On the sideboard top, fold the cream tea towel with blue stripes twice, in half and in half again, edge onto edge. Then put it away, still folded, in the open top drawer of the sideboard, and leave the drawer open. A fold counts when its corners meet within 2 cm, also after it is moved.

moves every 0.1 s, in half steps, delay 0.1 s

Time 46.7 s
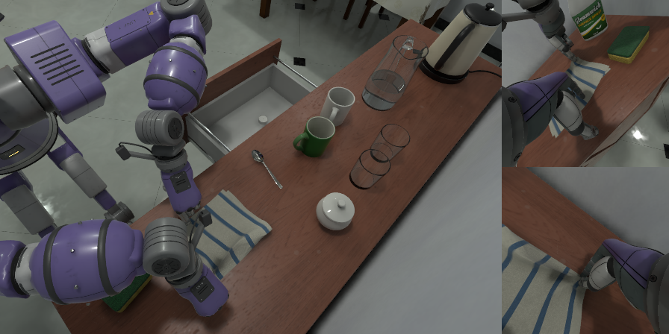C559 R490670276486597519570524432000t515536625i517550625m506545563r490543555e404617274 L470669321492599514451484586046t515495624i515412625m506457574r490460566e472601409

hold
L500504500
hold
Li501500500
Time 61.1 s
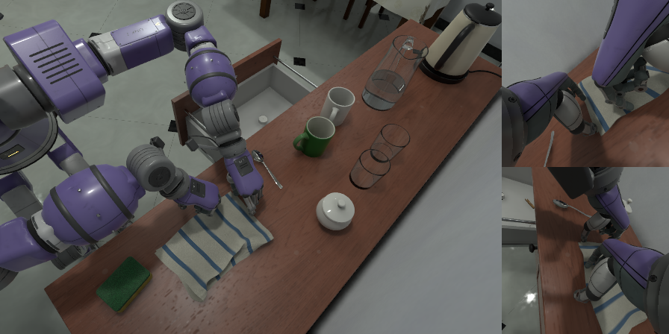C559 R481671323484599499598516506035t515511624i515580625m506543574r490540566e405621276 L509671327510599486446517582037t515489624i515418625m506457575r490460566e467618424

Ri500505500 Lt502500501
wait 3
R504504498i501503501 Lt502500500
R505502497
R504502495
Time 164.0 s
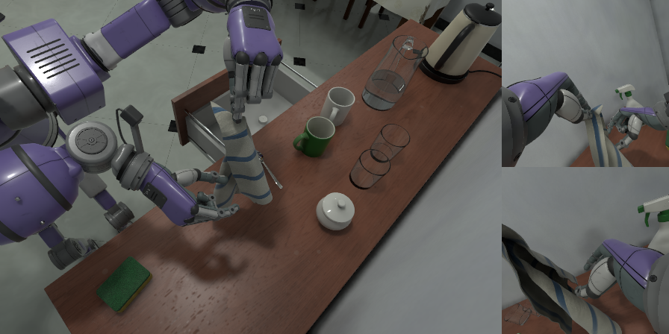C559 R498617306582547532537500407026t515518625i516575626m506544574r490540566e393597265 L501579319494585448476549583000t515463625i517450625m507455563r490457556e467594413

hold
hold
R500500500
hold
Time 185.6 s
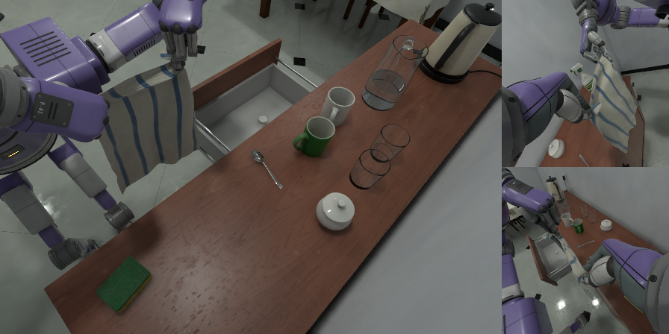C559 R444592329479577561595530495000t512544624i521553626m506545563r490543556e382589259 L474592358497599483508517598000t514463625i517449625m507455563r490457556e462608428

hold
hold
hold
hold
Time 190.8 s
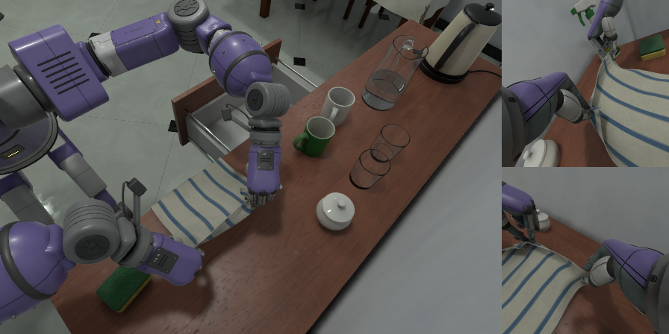C559 R486651286517594529585500447000t512544624i521552626m506545563r490543556e387612254 L516651315503599483499517599000t514463625i517449625m507455563r490457556e474606407

R543514457486512494500 L544516456499496498500
R543512457486512494500 L545512457499496498500
R544512456486512494500 L545512457501496497500
R544512456486512494500 L544510456501496497500
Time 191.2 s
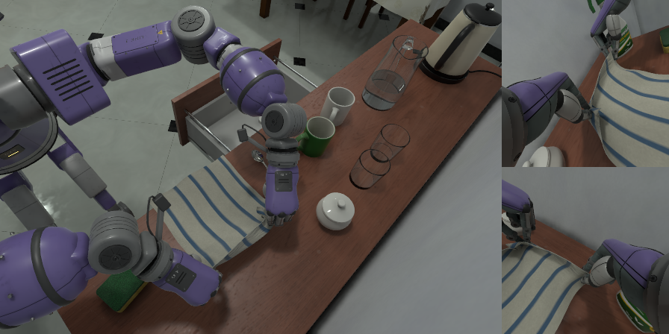C559 R495654277523596518580492441000t512544624i521552626m506545563r490543556e392613258 L525653306504599483497517599000t514463625i517449625m507455563r490457556e478606394

R544510456486512494500 L544510456498496496500
R543510457486512494500 L544510456498496496500
R540510460488512495500 L540510460
R534508466489510497500 L534508466501496497500e505522445
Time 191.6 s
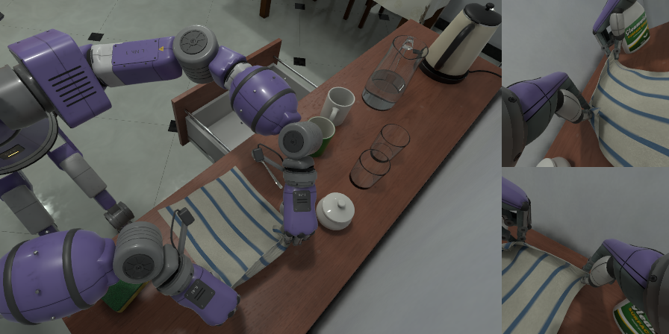C559 R504656268527596507575484435000t512544624i521552626m506545563r490543556e398615265 L534655297505598483495517598000t514463625i517449625m507455563r490457556e480608379

R520504478492506498500 L520504482
L508502493
hold
L500500500500500500500
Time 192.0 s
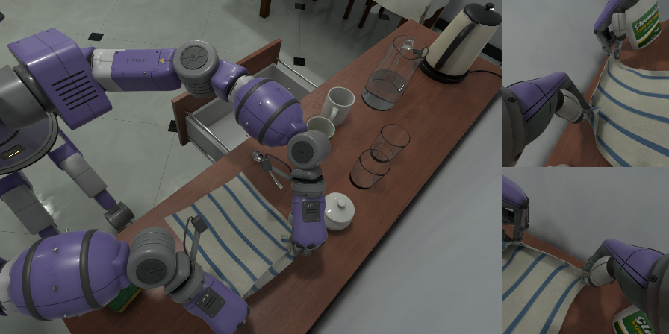C559 R507656265528596503573481434000t512544624i521552626m506545563r490543556e400616268 L537656294506598483494517598000t514463625i517449625m507455563r490457556e481610375

hold
hold
hold
R489488513499502498500 L492488511500504500500
R477476528495502496500e484486479 L485476522501510502500
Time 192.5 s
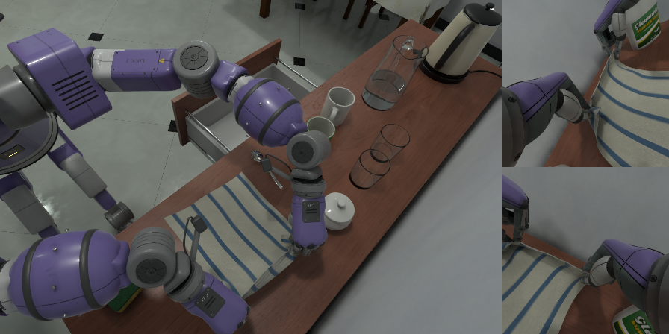C559 R506656266528596503572481434000t512544624i521552626m506545563r490543556e400615267 L536655295506598483495517598000t514463625i517449625m507455563r490457556e481610376

R470468537494504497500e485488481 L478468528501514502500
R470470537494504497500e487490484 L478468528501514502500
R470474537494504497500e486484487 L478472530501512502500
R467476540492502498500e488478491 L477474533503514501500
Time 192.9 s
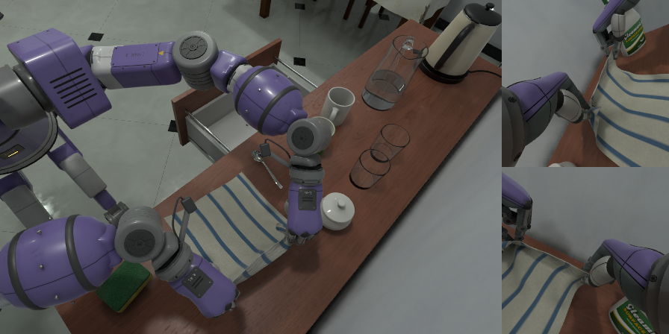C559 R501650272531595498570476433000t512544624i520552626m506545563r490543556e396612263 L532650300504599484503516599000t514463625i517449625m507455563r490457556e480607382

R466476543492504498500 L473476535503514501500
R466484546492504498500 L471482538501514502500
R466488546492504498500 L471488538501514502500
R462496548492504498500 L469494539501516502500
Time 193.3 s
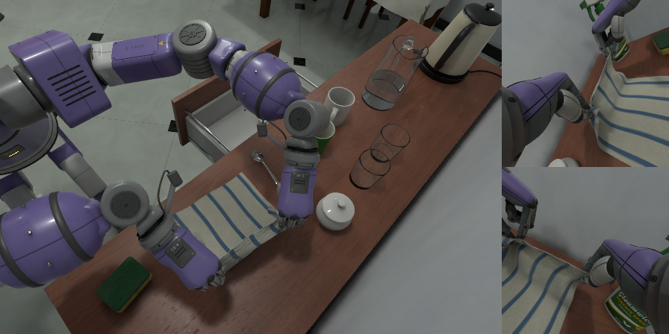C559 R494646281533594492568470433000t512544624i520552626m506545563r490543556e395608263 L527646307501599484512516598000t514463625i517449625m507455563r490457556e479606390

R464504547491504496500 L467502540503516501500
R464512547491504496500 L468510542503516501500
R466520546491504496500e512514509 L470518541501516502500
R467526545491504496500e516526509 L470524541501516502500
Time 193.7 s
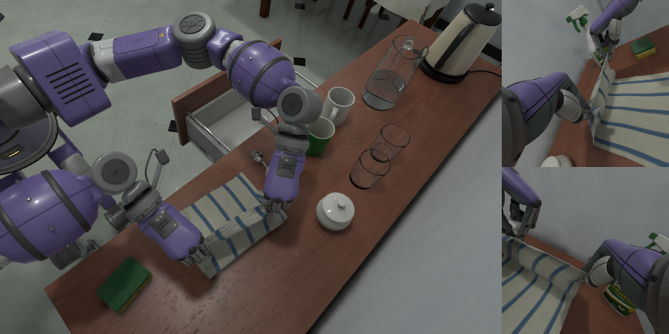C559 R486647291536592484564463433000t512544624i520552626m506545563r490543556e396608265 L520647316499599485523514596000t514463625i517449625m507455563r490457556e478608398

R470530541492504498500 L471528538503516501500
R470530541492504498500 L472530536504516503500
R473526538492504498500 L474526532501516502500
R476528531495502498500 L477528528501514502500
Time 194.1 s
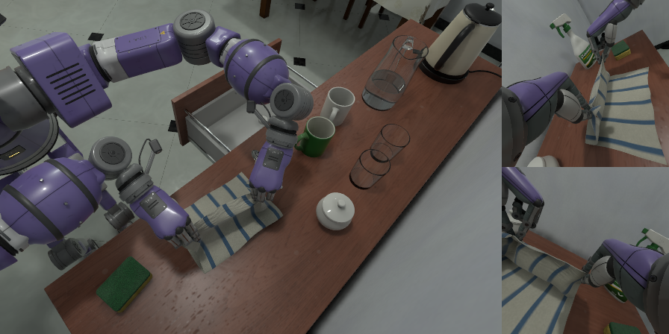C559 R480653299538590478561457433000t512544624i520552626m506545563r490543556e400611268 L514652324497599487534514593000t514462625i517449625m507455563r490457556e476612405

R478530528495502498500e511518512 L480528527503512501500
R478530528e512522514 L479530525503512501500
R478530528496502500500e513530516 L480528527503512501500
R478530528495502498500e513540516 L480530527501510502500
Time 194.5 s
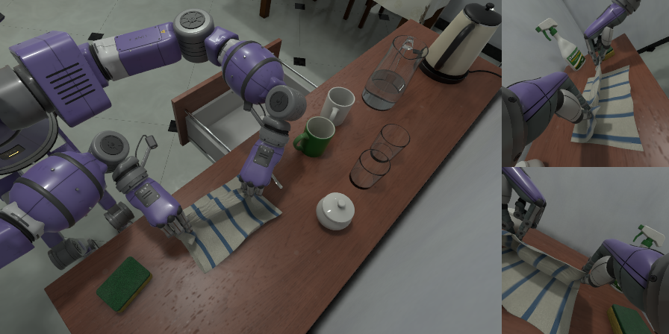C559 R474659306539588473560454434000t512544624i520552626m506545563r490543556e402615271 L509659330495599488543512589000t513462625i517449625m507455563r490457556e475613409

R480530527e513538516 L481528524501510502500
R483526523497502499500e512522518 L484524520501510502500
R488518516e508514511 L489516513
L497504504
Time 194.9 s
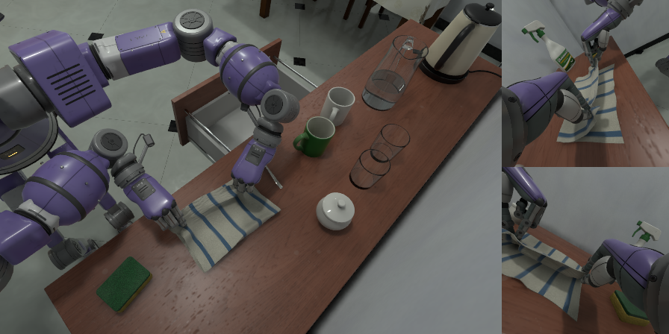C559 R471664310539587471559452435000t512544624i520552626m506545563r490543556e404621274 L506664334494599489548513587000t513462625i517450625m507455563r490457556e474616412

R500500500500500500500
hold
hold
hold
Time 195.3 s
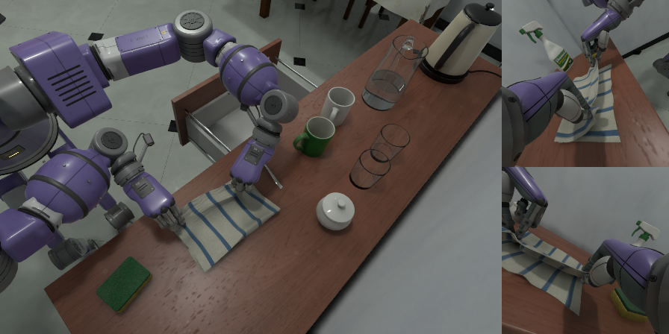C559 R471665310539587471558452435000t512544624i520552626m506545563r490543556e404621274 L506664334493599489548513587000t513462625i517450625m507455563r490457556e474616412

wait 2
R497508506503500505500 L496508505502502499500
R494514510507502510500 L493516508
R493518513508502511500 L491522509504504498500
R492518511508502511500 L491522509
R494518510507502512500 L491520509504504498500
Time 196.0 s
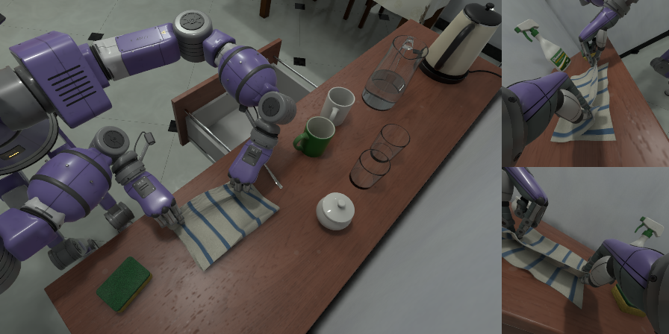C559 R470668312533591474561459432000t512544624i520552626m506545563r490543556e405623275 L504667336494599491550510586000t513462625i517450625m507455563r490457556e473617413

R494514510507502512500 L493520508
R498510508 L496514505
R499504503
hold
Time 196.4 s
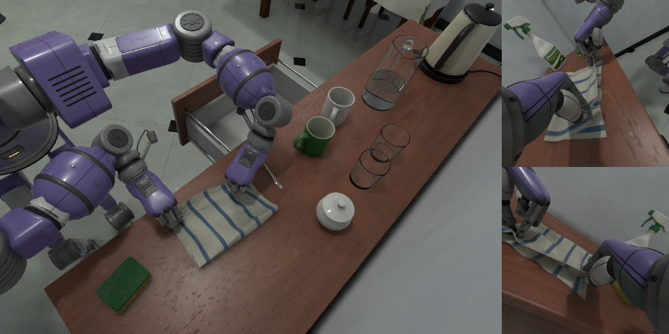C559 R468670314527594478562465430000t512544624i520552626m506545563r490543556e405624276 L503671337495600492552509585000t513462625i517450625m507455563r490457556e473618414

hold
hold
R503498494505500504500 L498500505
R509498491508500507500 L496500509
R507498492507500505500
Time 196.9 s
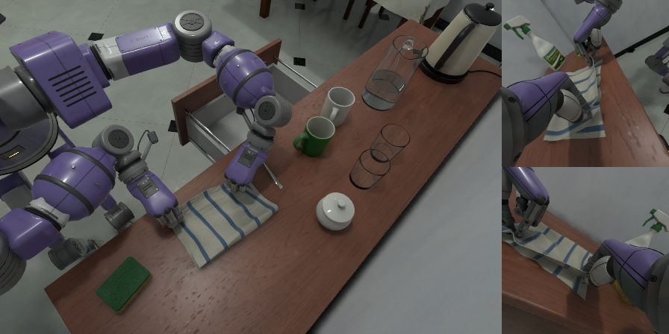C559 R469670313524595481563470429000t512544624i520552626m506545563r490543556e405624275 L503671338495600492551509585000t513462625i517450625m507455563r490457556e473618415

R503498496504500503500
R500500500
hold
hold
hold
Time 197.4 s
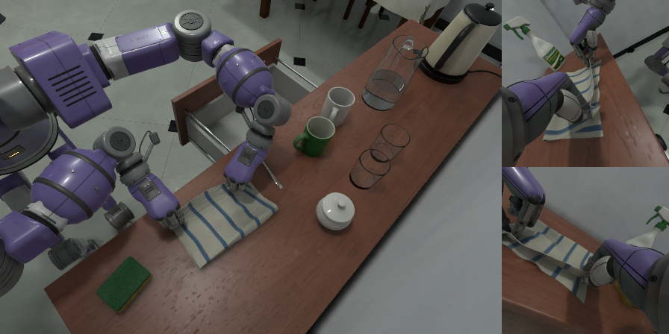C559 R469670313524595482564471429000t512544624i520552626m506545563r490543556e405624274 L503671338495600493552509585000t513462625i517450625m507455563r490457556e472619415

R500498500t504508497i498487495m500500501r500500501 Lt503489496i502509496m500500501r500500501
Rt503495500i497500499m500499505r500499504 Lt502501499i500496500m500501505r500502504
R500496500501500502500t504481501i497516500m500499509r500497507 L498498501t502514500i498482501m500499507r500500506
R498496501502500504500t506477501i498522500m500501508r500499506 Lt501518500i497477500m500501509r500502508
R497494504504500503500t504479500i498522499m500500506r500499506 L500496500t501517500i498480500m500501507r500502507
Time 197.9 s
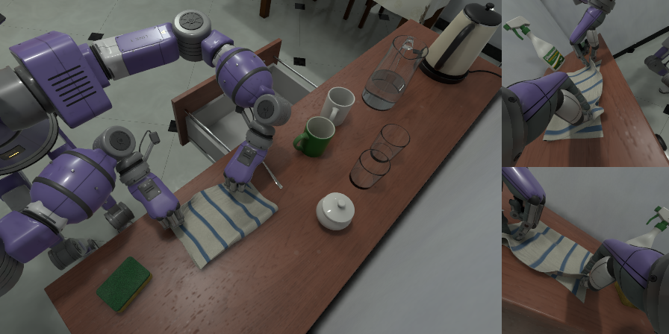C559 R469669313523596482564472428010t515529625i517564626m506544571r490541562e405624274 L502670339495600493552509585013t515472625i516435626m507455570r490458562e472619416

R496494505504500503500t501490499i499511499m500500502r500500504 L502496499t500509500i499490499r500502504
R492494507505500504500i499503500m500499501r500499503 L500492500t500503500
R490492510506500506500m500499501 L500488500
R485488515509498509500t499500500e498486501 L500480500
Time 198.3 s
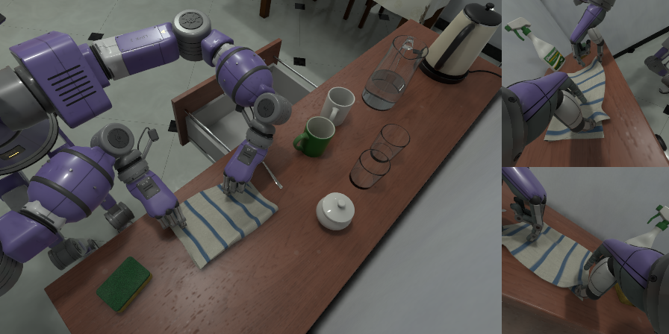C559 R468668315520597486565476428025t516519624i515575626m506544573r490540566e405624274 L502669338495600492552509585025t515481624i515425625m507456574r490460566e472618416

R483482518512498509500e498468501 L500474500
R483470516512500509500e498458501 L500466500
R485460515509500509500e496450500 L500460500500498500500
R495462503507496505500e492456493 L504462498500486500500e496498509
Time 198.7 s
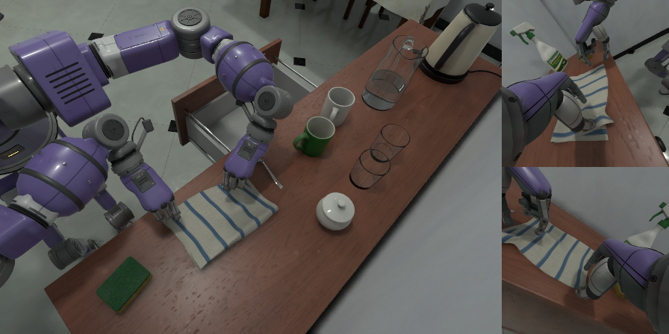C559 R464661319513599494567487427025t515519624i515574626m507543574r490540566e404616274 L503661338495600492550509586025t515481624i515425625m507456574r490460566e472616416

R501474493505494502500e487468484 L504474498501474502500
R506482486506494499500e485476481 L504484498500466504500
R509480486505492497500e485476481 L505480497499464503500
R506482486504492498500 L505482497500466504500
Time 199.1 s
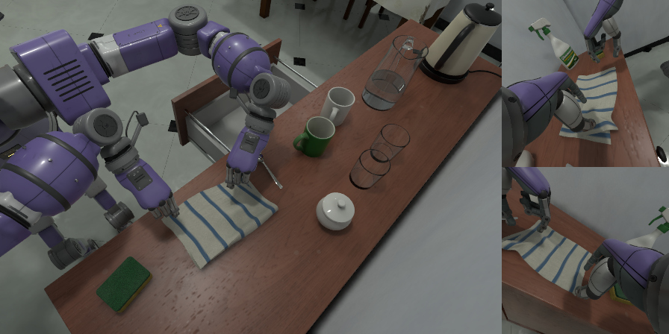C559 R465657317514599498570489429025t515519624i515574626m507543574r490540566e401610271 L503657338495600491531510595025t515481624i515425625m507456574r490460566e470617420

R504484486504494498500 L505484497500466504500
R507482487505494497500 L505482497500466504500
R507482487505492497500 L505482497501464502500
R506482486504492498500 L505482497501464502500
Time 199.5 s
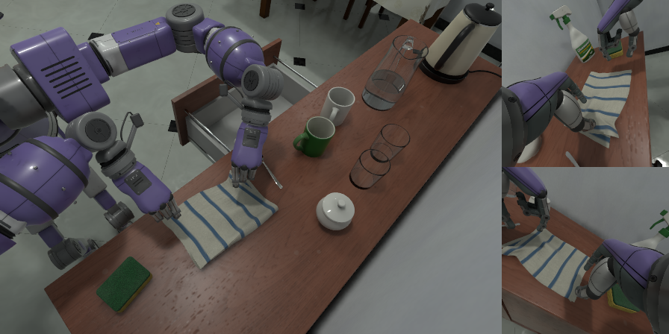C559 R466654314515599502573490433025t515519624i515574626m507543574r490540566e398609267 L505653337494599491506510599025t515481624i515425625m507456574r490460566e468618423

R506482486504494498500 L505482497500466504500
R507482487505494497500 L505482497500466504500
R509482486505492497500 L505482497500464504500
R506482486505492497500 L504480495499464503500
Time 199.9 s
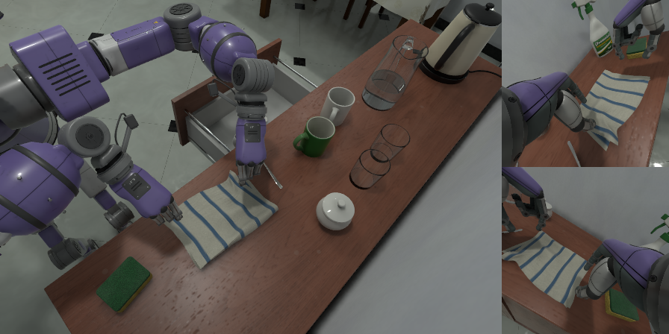C559 R468650311517598506577491436025t515519624i515574626m507543574r490540566e395608263 L506650337494599489480509598025t515481624i515425625m507456574r490460566e466620426

R504484486504494498500 L504482495501468502500
R504490491 L504488498501480502500
R503496496
hold
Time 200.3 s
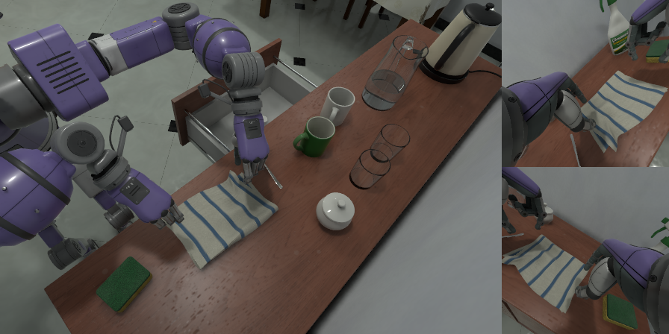C559 R468648309517598508578491438025t515519624i515574626m507543574r490540566e394608261 L506647336494599489466509594025t515481624i515425625m507456574r490460566e465620426

hold
hold
R505516502493510499500 L509518491494504494500
R512534501486520499500 L516534480489510488500
R514542501480526497500 L523544476486512487500
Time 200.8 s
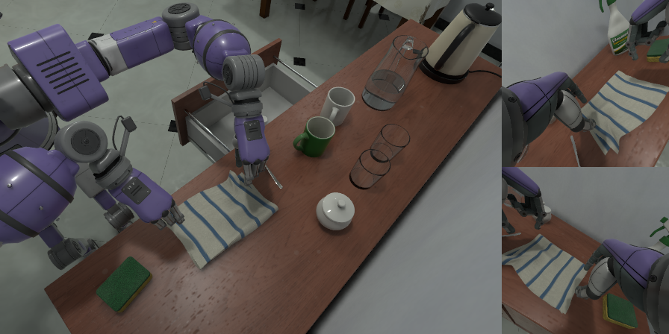C559 R469651309518598502574488434025t515519624i515574626m507543574r490540566e396608265 L508650334498599485469513594025t515481624i515425625m507456574r490460566e466620426

R513542500480528497500 L522542474485512485500
R511544499480528497500 L522544472485514485500
R511546499480524497500 L521546475486512487500
R509548500486518499500 L516548483491508491500
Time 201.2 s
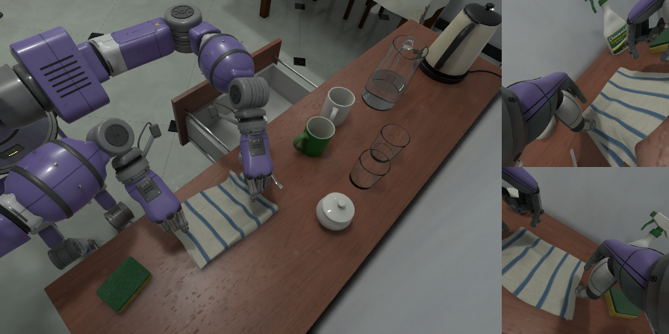C559 R472660308519597484560476423025t515519624i515574626m507543574r490540566e403610275 L513660328506597475480525595025t515481624i515425625m507456574r490460566e467621425

R507546501492512498500e516534521 L509548491494504494500
R502538499e510544506 L503538496
R500532500e504536500 L500530500
R500522500e502528499 L500522500
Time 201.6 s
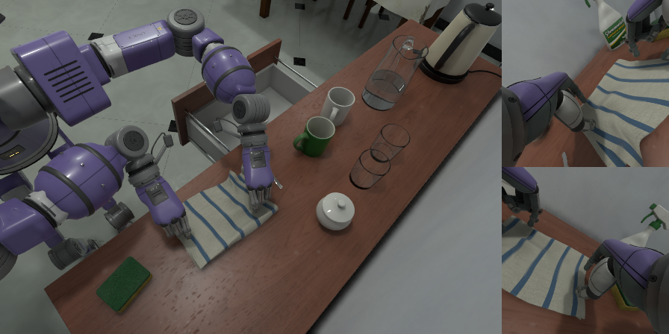C559 R473669308519596480555473421025t515519624i515574626m507543574r490540566e406618277 L514668327508596473483528594025t515481624i515425625m507456574r490460566e467622424

R500516500e503526501 L500518500
R500512500
hold
Rt500499501 L502506499
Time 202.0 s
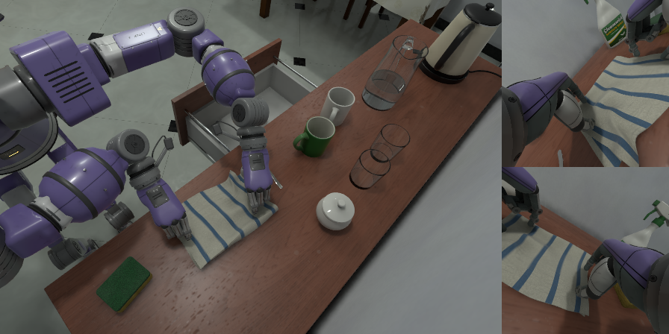C559 R473670308519596480555473421023t515520624i515574626m507543574r490540566e406621277 L514670327508596473483528594024t515480624i515425625m507456574r490460566e467622424

hold
R502504495498498501500 L498506501t500502500
R505506479498490501500t500498501 L493506504499488503500
R511506462499480498500e475506454 L488506507499474503500
R513506452499476498500e467520443 L480506506499468503500t502503501
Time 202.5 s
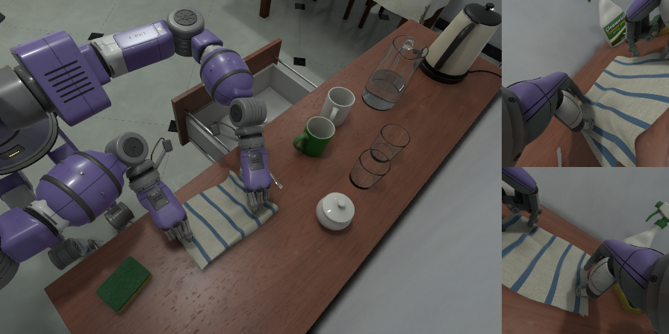C559 R474670304521596482562473427024t516520625i515574626m507543574r490540566e404621273 L513670328510596474472528592023t513478624i515425625m507456574r490460566e466623426

R515506449499474498500e465520444 L478504505499468503500t502505501
R519506451499474498500e465518448 L478504505500468504500t503505501
R522506452499474498500e465512453 L478504505500466504500t503506501
R523506454499474498500e466506457 L476504502499464503500
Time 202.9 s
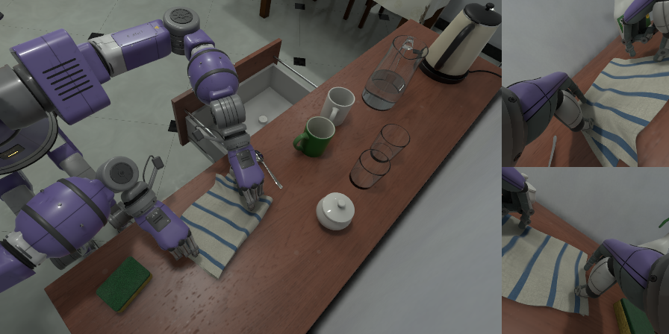C559 R478670296524596486573472437024t516519625i515574626m507543574r490540566e397624262 L509670329513596476454527584023t514478624i515425625m507456574r490460566e463626430

R524506455498474496500t498498500 L476506502497464504500t503506501
R525506457498474496500 L475506500497466504500t503506501
R528506460499472498500t498499499 L474506498499466503500
R531506461499472498500 L472506495499466503500t503507501
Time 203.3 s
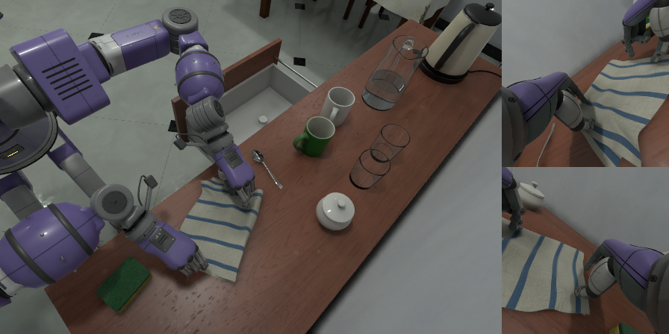C559 R483670288528595490583471452025t516519625i515574626m507543574r490540566e391624256 L504670329517596479434527570023t515479624i515425625m507456574r490460566e462626430

R533506464499474498500e481516481 L471506493498464501500
R532506467501474497500t498499500e485518485 L470506491496464502500
R534504470501474497500e487512489 L471506488497466504500t502508501
R537504471501474497500e492504493 L470506487499466503500
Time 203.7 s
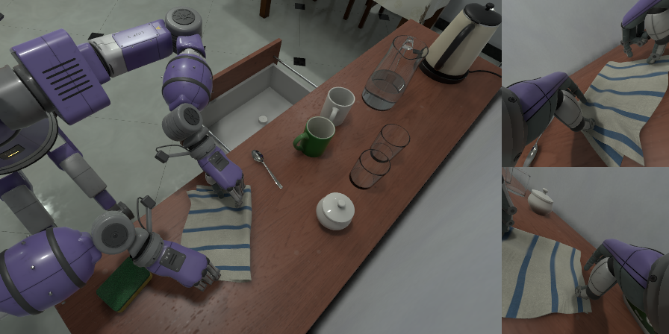C559 R490670282530595496590470468025t515519624i515574626m507543574r490540566e388626253 L498670327520596482419527552024t515480624i515425625m507456574r490460566e467622425

R536506474501474497500 L471506484498466501500
R535506477501474497500 L470506482498464501500
R536504478500474496500 L471506479496466502500e537468425
R538504482500474496500t499499501 L471506479496466500500e534472420
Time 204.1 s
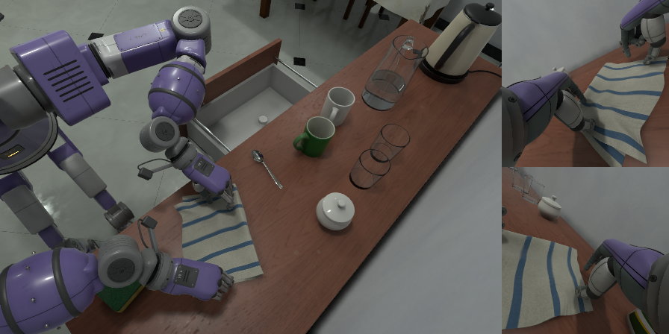C559 R497670277532595503594469487024t515519624i515574626m507543574r490540566e388625253 L491670324523596486408527528025t515481625i515425625m507456574r490460566e474615412

R535504485501476497500 L473504480497468499500e530476416
R522496490501486497500 L483496486500480500500
R509486495 L494486494
R501466502 L503466501498502501500
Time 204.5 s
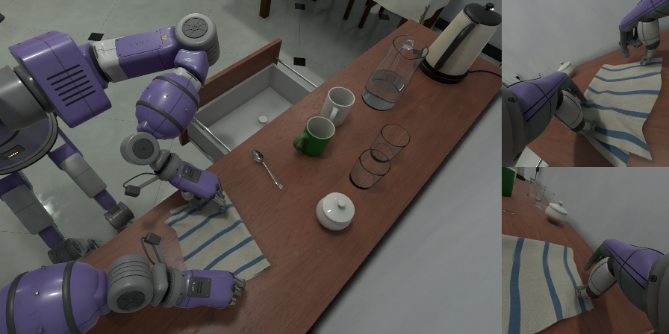C559 R501669276532595506595469495025t514518625i515574626m507543574r490540566e390624255 L488669321524596488405526518030t517485625i515425625m507456574r490460566e478612401

R492452507502504499500 L505450502498510501500t499499499
R476458515504512503500t501501500 L509456504497516504500t498495499
R461472525505522504500 L512472505498520505500
R449480532507528505500 L514480504497522506500t499496500
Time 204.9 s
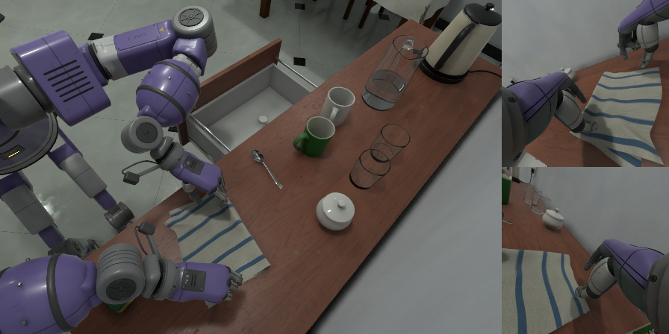C559 R497661279531595505594470487025t514519625i515574626m507543574r490540566e388619253 L490661322521597485407524527027t515483624i515425625m507456574r490460566e474612410

R442482536508532507500 L514482504497524506500
R439482538508534507500 L514484506497526506500
R439484539508534507500 L517484507497528506500
R440486537508534507500 L517484507498528508500
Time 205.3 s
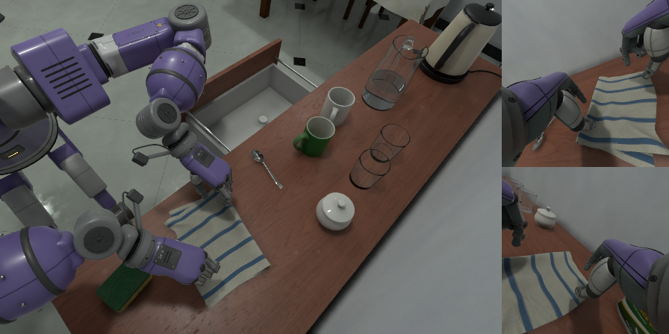C559 R484657287529596504589475463025t515519625i515574626m507543574r490540566e385615251 L492657323513597480412520543025t515481624i515425625m507456574r490460566e470617420

R440486537509534509500 L516484505498530508500
R443486538509530509500 L514484506497528506500
R452488533508526507500 L514486506496524505500
R469494519505516504500 L508492502497516504500
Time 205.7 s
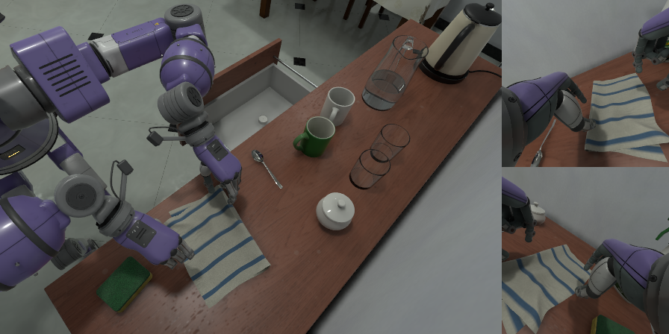C559 R472654294525597504580481443025t515519625i515574626m507543574r490540566e386611253 L495654324503597476422517559025t515481624i515425625m507456574r490460566e466620425

hold
hold
hold
R500510525498496496500 L490508499495510496500
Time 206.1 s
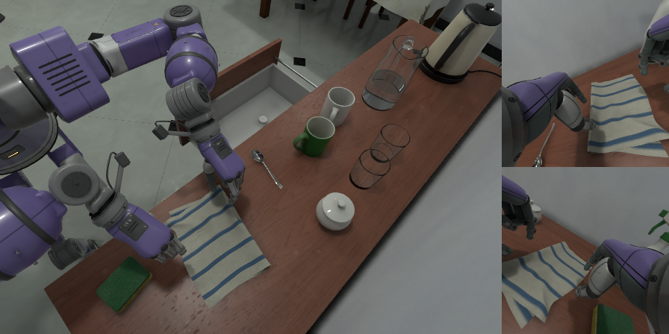C559 R471654295525597504578482441025t515519625i515574626m507543574r490540566e386610253 L495653324502597475424517562025t515481624i515425625m507456574r490460566e466621426

R499518548497492490500 L480518497491520491500
R498524564496488488500 L474524498487526489500
R498526564495488487500 L471524497487528489500
R499528566495488487500 L473526496489528488500
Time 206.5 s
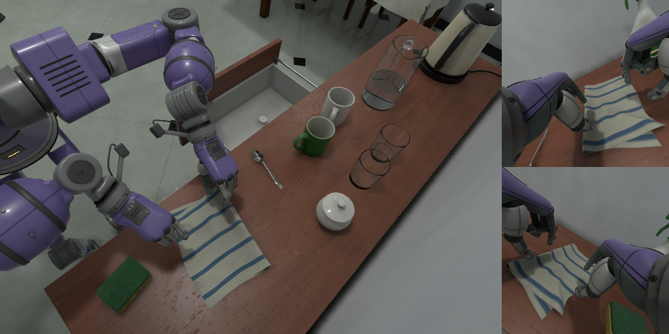C559 R471659308533594503581473448025t515519625i515574626m507543574r490540566e391613256 L490658323504594467438529573025t515481624i515425625m507456574r490460566e462627431

R498530564495488487500 L475526495490526490500
R498534551497490490500 L479534495491522491500
R499538532498494492500 L485538497493516495500
R500534513 L490536499496508497500
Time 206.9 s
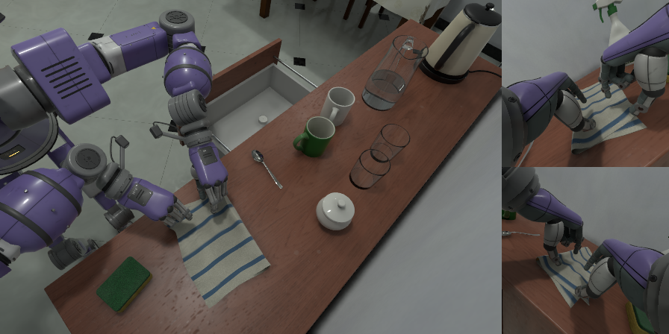C559 R471665317539592503582467453025t515519625i515574626m507543574r490540566e395618261 L486664322505592461451536579025t515481624i515425625m507456574r490460566e459630434

R500530504 L496530500497504499500
R500524500 L500522500
R499520498 L502516499500500500500e503490501
L500510500e502492499
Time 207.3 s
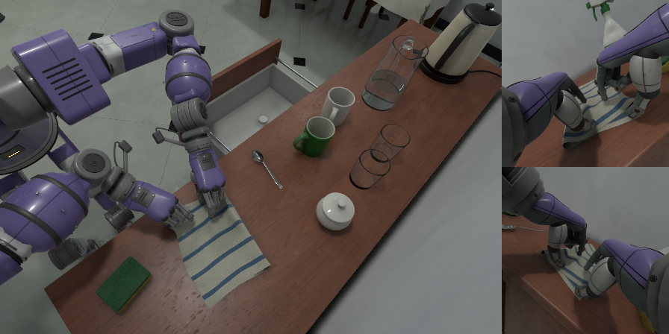C559 R471670317540592503582466453024t515520625i515574626m507543574r490540566e396621262 L486669322504591460452537579025t515481624i515425625m507456574r490460566e458630434

R499508498t500499500 L500506500
R502506499
hold
Rt499497500 Lt500502500
Rt499497500 L503502501
Rt499496500 L509502504t500503500
